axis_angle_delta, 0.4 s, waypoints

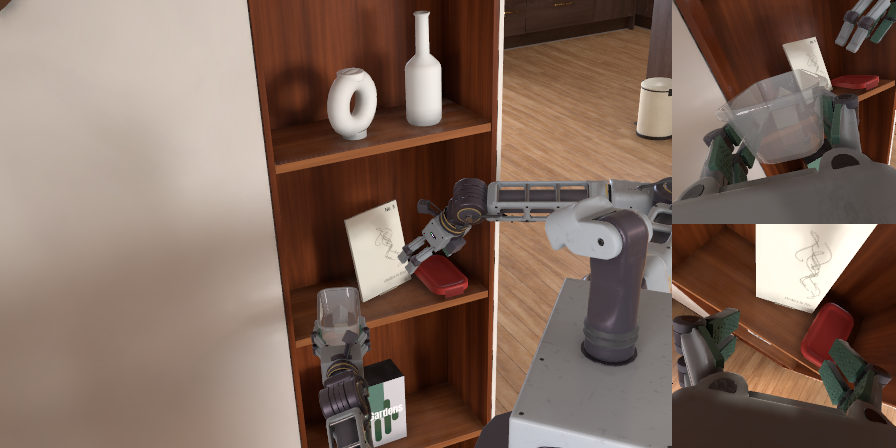R 494 -611 153, 55 -27 -79, -45 -89 0, 107. L 584 -336 102, 45 -89 -1, -89 -45 1, 78. Camera -48 866 1024, 41 -80 -44, -90 -43 -7

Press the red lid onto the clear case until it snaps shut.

right position: -1.4 -8.7 -5.0; rotation: 0.00 -0.03 -1.00 13.9
left position: 0.0 0.0 0.0; rotation: -0.76 -0.58 0.29 0.2; gripper: 6.7
